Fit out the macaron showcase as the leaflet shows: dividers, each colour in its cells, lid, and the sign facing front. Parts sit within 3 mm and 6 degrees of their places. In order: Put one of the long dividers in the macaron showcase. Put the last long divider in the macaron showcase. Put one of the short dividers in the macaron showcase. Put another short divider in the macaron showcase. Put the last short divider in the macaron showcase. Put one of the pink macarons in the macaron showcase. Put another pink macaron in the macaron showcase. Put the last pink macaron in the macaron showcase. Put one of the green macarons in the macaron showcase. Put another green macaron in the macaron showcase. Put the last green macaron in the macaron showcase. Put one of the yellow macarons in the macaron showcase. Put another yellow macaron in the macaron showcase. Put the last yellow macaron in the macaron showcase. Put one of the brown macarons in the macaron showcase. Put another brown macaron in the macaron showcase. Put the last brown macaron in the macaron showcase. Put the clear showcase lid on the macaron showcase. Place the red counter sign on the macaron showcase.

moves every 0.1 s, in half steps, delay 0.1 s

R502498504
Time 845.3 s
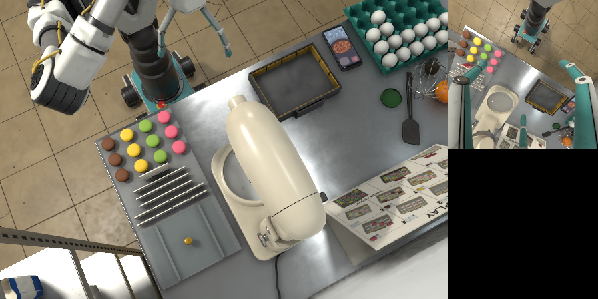C574 R477715384500600500588500548175t500404700i583548700m417548700e411684338

R500498506500494500500t500506500i495497500m505497500e491498497
R499498507500482500500t500512500i490494500m510494500e487488502
R496498510500470500500t500512500i490494500m510494500e480476506
R496498513500460500500t500511500i491495500m509495500e471468508
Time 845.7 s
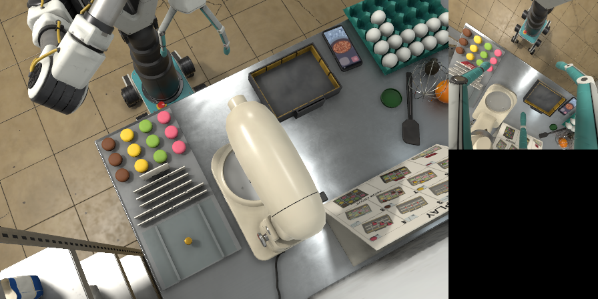C574 R477715384500600500585500553160t500414700i575543700m425543700e410683338

R495498514500456500500t500511500i490495500m510495500e468462511
R495498514500454500500t500511500i491495500m509495500e468462514
R495498514500456500500t500511500i491495500m509495500e471466514
R496498513500462500500t500511500i491494500m509494500e472470512
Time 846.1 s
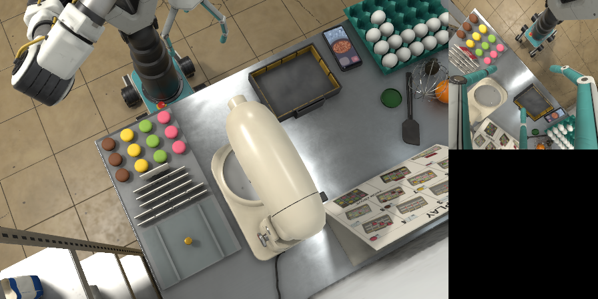C574 R476715386500600500567500574132t500429700i563536700m437536700e406676340

R497498509500472500500t500511500i491494500m509494500e481478509
Rt500511500i490494500m510494500
Rt500511500i490495500m510495500
Rt500511500i490495500m510495500
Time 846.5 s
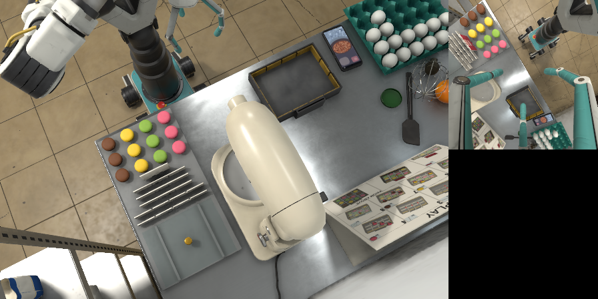C574 R476715387500600500555500583102t500444700i550529700m450529700e402672342

Rt500512500i490494500m510494500
Rt500512500i490494500m510494500
Rt500512500i490494500m510494500
R502498504t500512500i489494500m511494500
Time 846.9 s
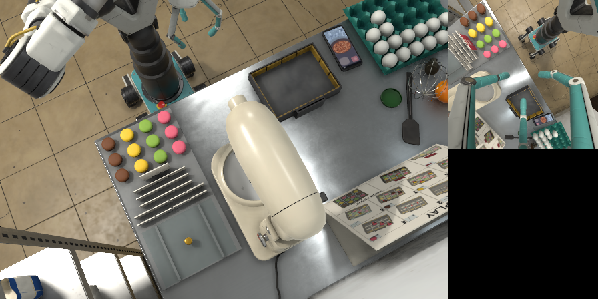C574 R476715387500600500555500583072t500460700i537522700m463522700e402672343

R502498507t500513500i489494500m511494500
Rt500513500i489494500m511494500
Rt500513500i489494500m511493500
R502498504t500507500i489493500m511493500
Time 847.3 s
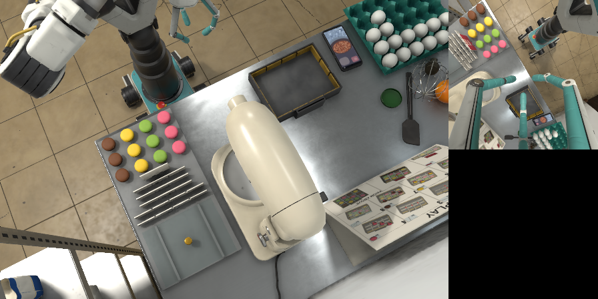C574 R476715388500600500555500583039t500477700i524514700m477514700e402672343

Rt500506500i495497500m505497500
Ri495497500m505497500
Rt500507498i492495497m508496497
Rt500501500i498499500m502499500 B498505500
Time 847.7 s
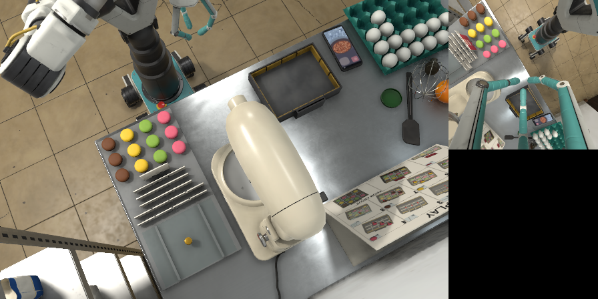C574 R476715388500600500555500583019t500485700i514508700m486508700e402672343

Ri500500501m500500501 B493516500
Ri502501501m498501501 B487529500
B482541500
B478549500
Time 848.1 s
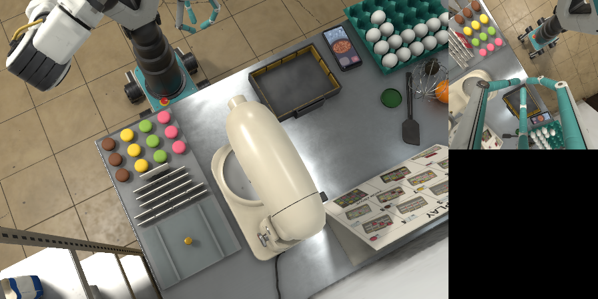C574 R480715394500600501555499583016t500486700i513507700m487507700e408671349

B476553500
B475553500
B476550500
B479544500
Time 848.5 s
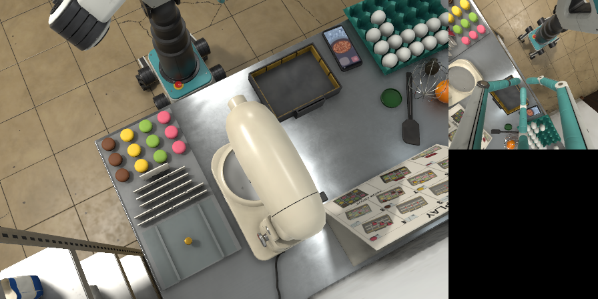C574 R498715417499600500555500583016t500486700i513507699m487507699e424671369

B484535500
B489524500
B494512500
hold
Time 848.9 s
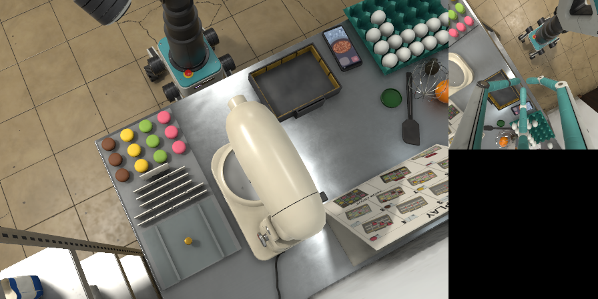C574 R508715429499600500555500583016t500486700i513507699m487507699e432672382

hold
hold
hold
hold
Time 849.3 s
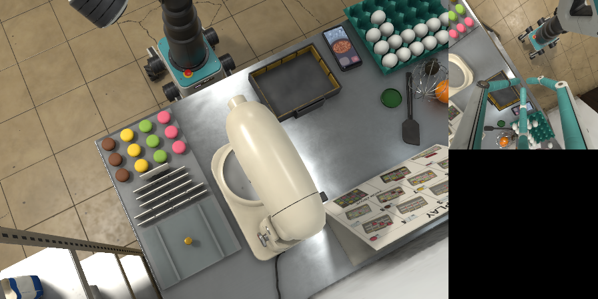C574 R505715428500600501555499583016t500486700i513507699m487507699e431672383

hold
hold
hold
hold
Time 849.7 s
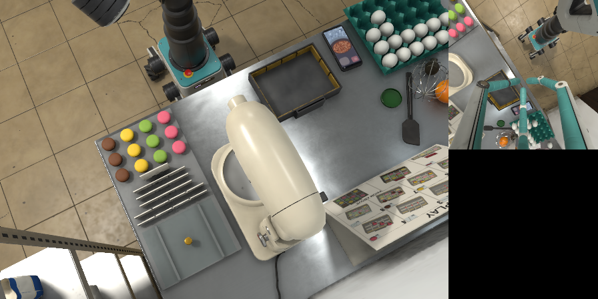C574 R506715428500600500555500583016t500486700i513507699m487507699e433672383

R498502496e489498498
R494506486e477496495
R488510472e463496493
R483516460500498500500e460506485
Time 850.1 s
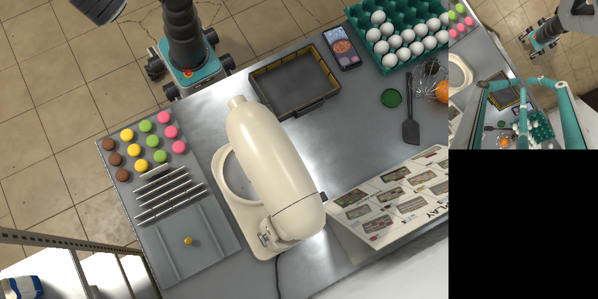C574 R506716427500600500555500583016t500486700i513507699m487507699e431671383

R478522441500494500500e451516476
R472530425500490500500e440518474
R465536408500486500500e431532466
R459542397500482500500e429544462
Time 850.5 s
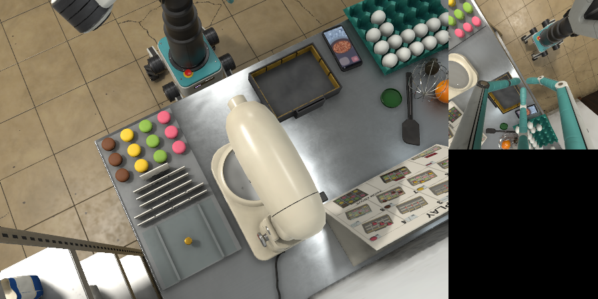C574 R501720415500600501552500586016t500486700i513507699m487507699e423672380

R458544390500478500500e424540468
R457546387497476500500e425540472
R457544387497474500500e431544474
R456546388497474500500e431540480
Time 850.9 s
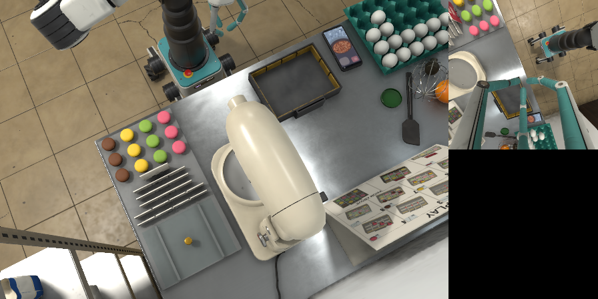C574 R494728395500600501540499592016t500486700i513507699m487507699e410679374

R458546387499474501500e437540483
R457544387497472500500e443546482
R458544387497470500500e451556479
R458546387497470500500e455558480
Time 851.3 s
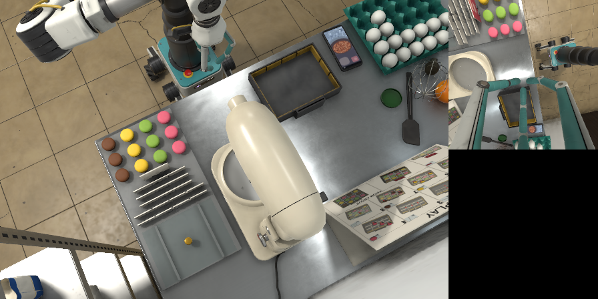C574 R486736375500600501524499597016t500486700i513507699m487507699e399686371

R456546386499470501500e460560482
R456546388499470501500e464554486
R458544387499470499500e467550489
R457544387499470499500e470546491
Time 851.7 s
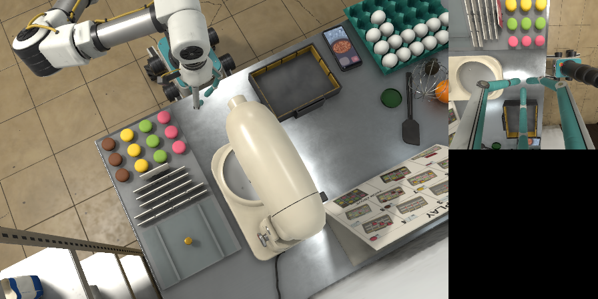C574 R478745354500600501506499600016t500486700i513507699m487507699e392696368

R457544387497470500500e477542492
R455546387497470500500
R457546387497470500500
R456546386497470500500
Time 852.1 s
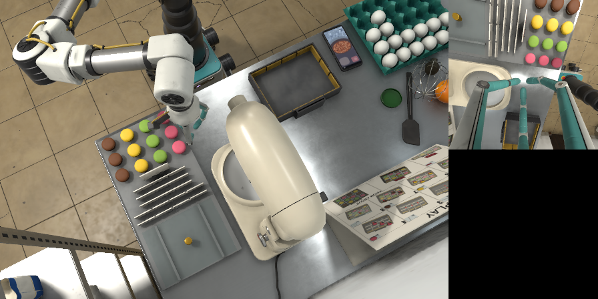C574 R470753333500600501487499599016t500486700i513507699m487507699e388704366

R458544387497472500500
R458544387497474500500
R456544388497474500500e524520489
R456546388497476500500
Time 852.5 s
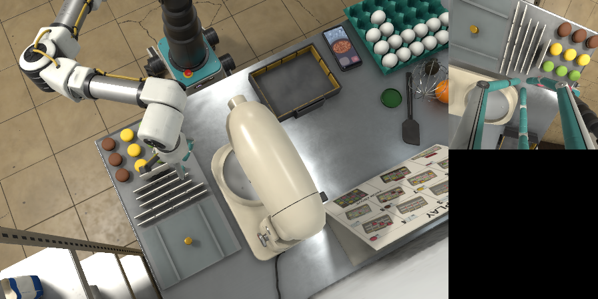C574 R463762312500600501471499596016t500486700i513507699m487507699e389710364

R459546394497478500500
R464550404497482500500
R472554425497484500500
R480554448497488500500
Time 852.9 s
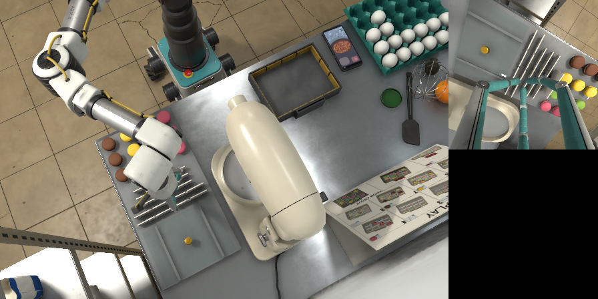C574 R455771293500600501458499591016t500486700i513507699m487507699e395713363

R488550472
R495542490
R500536500
R502528504
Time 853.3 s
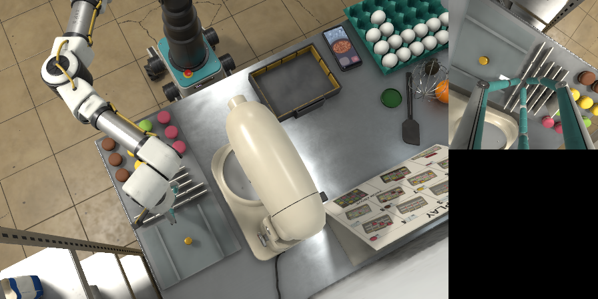C574 R453780288500600501455500589016t500486700i513507699m487507699e398718362

R502520504
R502512504
hold
hold
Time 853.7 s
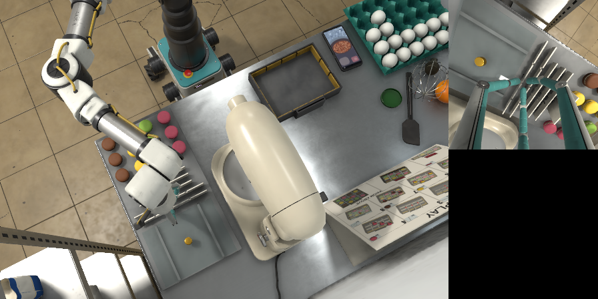C574 R453784288500600500455500589016t500486700i513507699m487507699e397720362

R500498503
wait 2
R506498508
R508498512
R506504511e503498500
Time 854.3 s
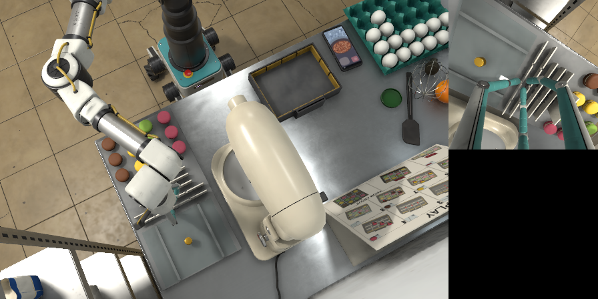C574 R453784288500600500455500589016t500486700i513507699m487507699e397720362

R505510507
R502516504
R502518504
R500518503
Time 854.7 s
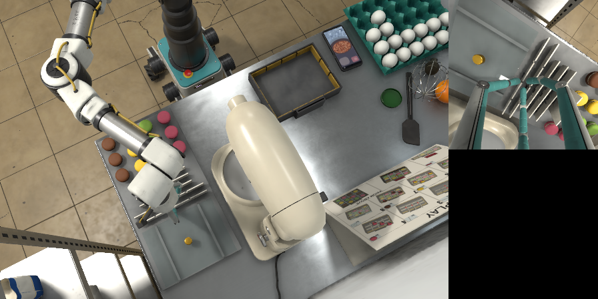C574 R454786289500600500455500589016t500486700i513507699m487507699e397720362

R500512503
R500506503
hold
hold
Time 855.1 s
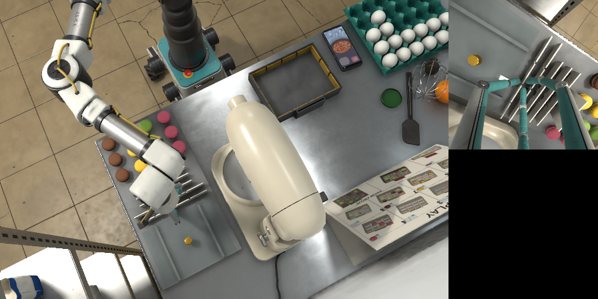C574 R454789289500600500455500589016t500486700i513507699m487507699e397722362

hold
hold
hold
R500496506
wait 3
Rt500504500i498499500m502499500
Rt500506500i496498500m504498500
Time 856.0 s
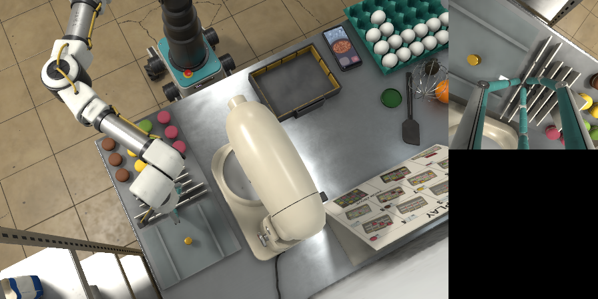C574 R454789289500600500455500589016t500486700i513507699m487507699e396722362

Rt500506500i496498500m504498500
Rt500506500i496498500m504498500
Rt500501499i496498500m504497500
Ri496497500m504497500
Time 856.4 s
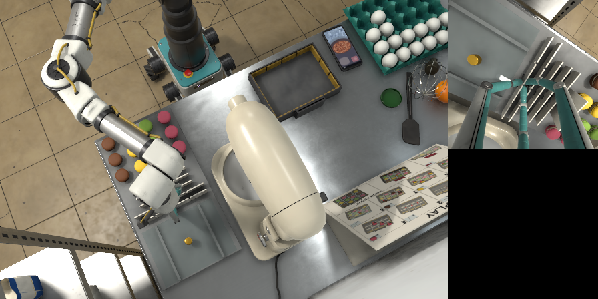C574 R454789289500600500455500589006t500491700i509505700m491505700e396722362

Rt500500499i495497500m505497500
Ri499499500m501499500
Rt500509497i491495496m509494496
Rt500516494i483489491m518489491
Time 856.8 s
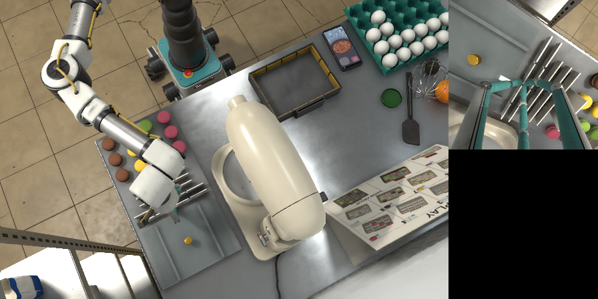C574 R454789289500600500455500589003t500490700i506504700m494504700e396722362

Rt500520491i477486487m524486487
Rt500519492
hold
hold
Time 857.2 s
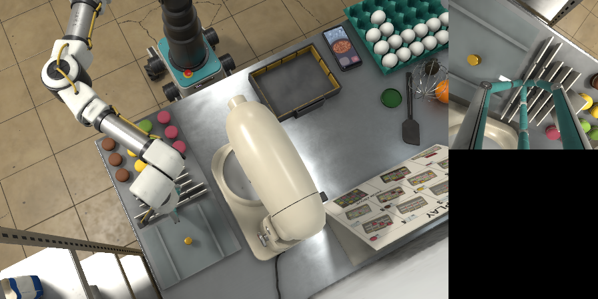C574 R454789289500600500455500589000t500493698i504503699m496503699e396722362

R500488503
R500480503
R502464504
R502452504
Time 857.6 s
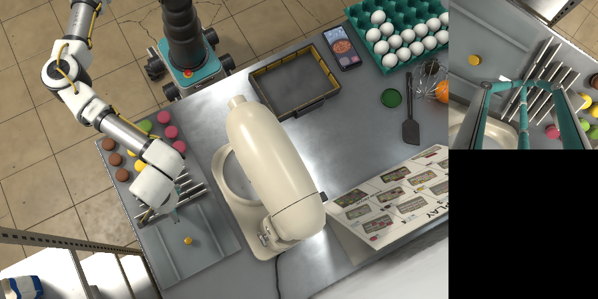C574 R454788289500600500455500589000t500493698i504503699m496503699e397721362

R502434507
R505420515
R517424549e487470505
R531442584e469474507
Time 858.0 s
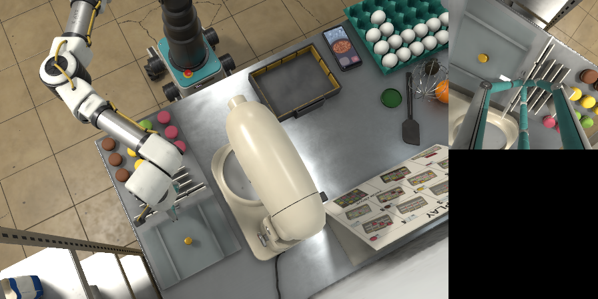C574 R454778289500600500455500589000t500493698i504503699m496503699e397717362

R540464610
R543480621
R546492627503500500500
R546496627
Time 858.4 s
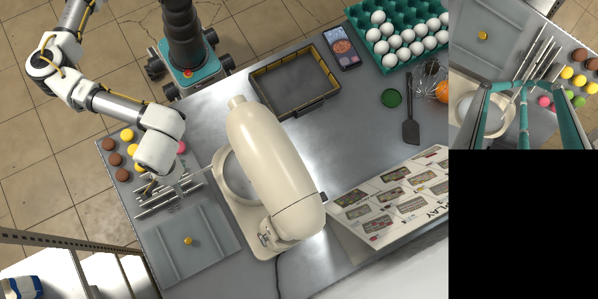C574 R461770306500600499455501589000t500493698i504503699m496503699e390714364

R546496627e482494505
R544496629
R544496629504500498500
R549496627
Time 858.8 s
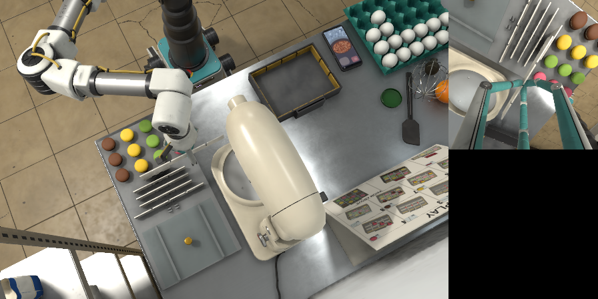C574 R469770328500600500455500589000t500493698i504503699m496503699e386713365

R554496624
R561496619e535490494
R573496609503500500500e551488492
R589496596e570482492
